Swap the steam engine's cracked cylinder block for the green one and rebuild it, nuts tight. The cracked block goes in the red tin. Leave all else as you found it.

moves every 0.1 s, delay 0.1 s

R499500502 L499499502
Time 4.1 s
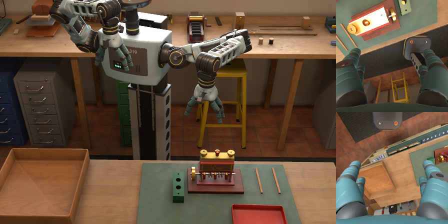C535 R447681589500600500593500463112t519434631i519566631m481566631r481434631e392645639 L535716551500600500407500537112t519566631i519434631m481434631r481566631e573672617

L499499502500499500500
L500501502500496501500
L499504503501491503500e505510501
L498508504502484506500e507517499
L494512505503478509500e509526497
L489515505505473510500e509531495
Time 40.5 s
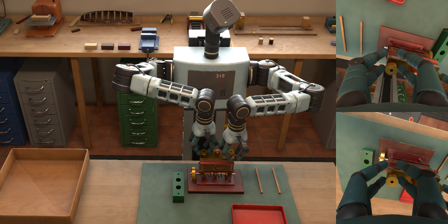C535 R533744534500600501598500521010t519487630i519513630m481519631r481481631e462679558 L561744524500600500402500479013t519515631i519485630m481480631r481518631e632696551

R499500500499491500500t500523487i500466478m500461476r500539476 L502499502500491501500t500474485i500537475m500542474r500460474
R495499499499468500500t500514492i500478486m500465479r500535479 L505499503500468500500t500481489i500528480m500540475e505495503
R492499497500446500500t500507496i500488493m500473486r500527486 L507499505500446500500t500489493i500518487m500534480r500467480e508493505
R491499494500432500500t500500499i500497498m500482492r500518492 L508499508500433500500t500495497i500510494m500526487r500475487
R492499492500428500500t500494502i500506502m500491497r500509497 L507499510500429500500t500501500i500501499m500517493r500484493
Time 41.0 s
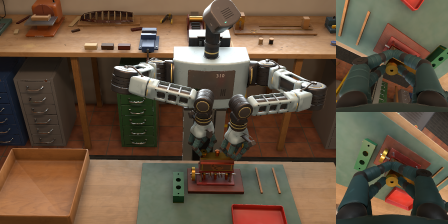C535 R531744533500600500573500568000t519493627i519505626m481517631r481482631e460683558 L564744525500600500427500432000t519507626i519497625m481482630r481517630e635694553

R494499491500428500500t500491503i500512504m500497499r500503499 L505499511500428500500t500507503i500491503m500508498r500493498
R497499490499428500500r500503499 L502499512500427500500t500509503i500487504m500503499r500497499
R499500490499428500500t500504498i500495497m500483493r500515494e502509496 L500499513500428500500t500505502i500493503m500508498r500493498
R501500490499427500500t500520490i500472483m500465480r500534481 L498499512501428500500t500488494i500517490m500529486r500472486
R503500490500427500500t500532478i500458463m500451459r500548460 L495499511501428500500t500472482i500538470m500546466r500455467e497489501
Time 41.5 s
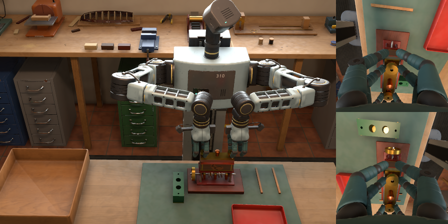C535 R530744528500600500471500596000t519493627i519505625m481518630r481483630e459688556 L565744530500600499529500404005t519512628i519490627m481482631r481518631e637692555

R506499491500428500500i500465465m500451458r500548459 L492499510501427500500t500474482i500536469m500546464r500455465
R508499493500428500500t500512492i500481485m500464477r500535478 L491499508500427500500t500491494i500516488m500533481r500468481
R506499496499446499500t500491503i500508503m500490496r500509497 L492499506500446500500t500510504i500491504m500508497r500492497
R500500500499492499500t500480505i500524507m500505500r500493501 L498499501500492500500t500519506i500476508m500494501r500506501
R494499504499537500500t500480505i500524507m500506501r500492501 L504499497500537500500t500518506m500493501r500507501
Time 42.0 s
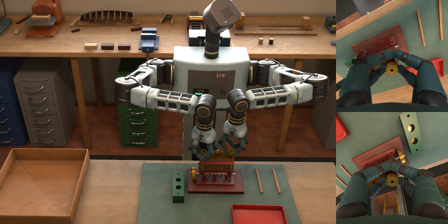C535 R533744525500600500409500541007t519486628i519509626m481519630r481482630e462691554 L562744533500600500591500459008t519515629i519491626m481481631r481519631e635688555

R491500507500563500500t500487503i500518505m500506501r500492501 L507500494500563500500t500511503m500493501r500506501
R493500509500571500500t500496501i500507502r500496501e493490506 L507500493500571500500i500493501m500496500r500504500
R495500512500572500500m500501500r500499500e495488506 L506500492500572500500m500499500r500501500
R497499513500572500500t500501500r500501500 L503499490500572500500t500499500
R500499513500572500500t500502500i500499500 L500499490500572500500i500501500m500501500r500499500e496504497
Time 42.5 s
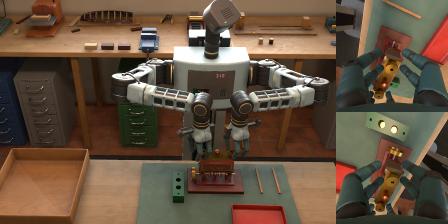C535 R530744529500600499489501599036t519474631i519526631m481524631r481476631e458687557 L565744529500600500511500401035t519526632i519475631m481476631r481524631e637693554

R502499512501572500500 L497499490499572500500
R504499511501572500500 L495500491499572500500
R506499510501572500500t500509500i500491500m500495500r500505500 L493500492499572500500t500494500i500508500m500506500r500495500
R509500509500572500500t500505500i500490500e509487501 L492500494500572500500i500510500r500495500
R507499505500554500500t500505500i500495500m500495500r500505500e508488501 L493499497500554500500t500494500i500505500m500506500r500495500
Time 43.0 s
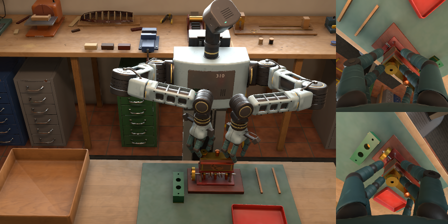C535 R532744533500600500584500554023t519481631i519520631m481521631r481479631e460682558 L563744525500600500416500446024t519521632i519480631m481479632r481521631e634695552

R501500502500508500500t500505500i500495500m500495500r500505500 L499499501499508500500t500494500i500505500m500500499r500495500
R495499498500464500500m500495500r500501500 L505499504499464500500t500496499i500503499m500505498r500496499
R492500495500437500500t500507497i500487495m500487495r500513495 L508500507499437500500t500486494i500521491m500523490r500478491
R492499492500429500500t500517491i500472485m500470485r500531485 L508500509500429500500t500477487i500535479m500538478r500463478
R494500491500428500500t500522487i500466477m500462476r500539476 L506499511500428500500t500476485i500535475m500542472r500459472e506492505
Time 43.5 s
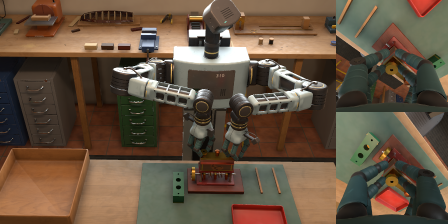C535 R531744532500600500556500583000t519491628i519506627m481518631r481482631e459684557 L564744526500600500444500417000t519507627i519496626m481482631r481517631e636694553

R496499490500428500500t500515492i500477485m500465479r500536479 L503499512500428500500t500486491i500522484m500539476r500462476e506491505
R499499490500428500500t500509495i500486491m500471484r500529484 L500499512500428500500t500492496i500514491m500531484r500470484e503490504
R501499490499428500500t500502499i500495498m500479491r500521491 L498499512500427500500t500498499i500505496m500523490r500478490
R504499490499428500500t500495502i500504502m500489496r500511496 L496499512501427500500t500505501i500496501m500513495r500487495
R506499491499428499500t500494502i500507503m500491497r500509497e508505495 L493499510501428501500t500506502i500493502m500511497r500490496
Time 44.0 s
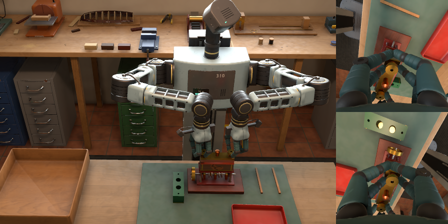C535 R531744527500600500451500587000t519491628i519504626m481518631r481483631e460689555 L565744531500600500550499413000t519509627i519496625m481482631r481518631e637690555

R508499493500428500500t500491502i500512503m500495498r500504498e510506494 L491499509500428501500t500509503i500489504m500506498r500495498
R506499496500446500500t500489503i500516504m500501500r500497500e507504496 L493499506500446500500t500512503i500484505m500499500r500502500
R500500500500492500500t500489502i500516503m500504500r500495500 L499499502500492500500t500512502i500484504m500495500r500505500
R495500504499536499500m500504500r500495500 L505500497500536500500t500508501m500495500
R492500508499563500500t500497500i500506501r500496500 L508500494500563500500t500503501m500495500r500504500
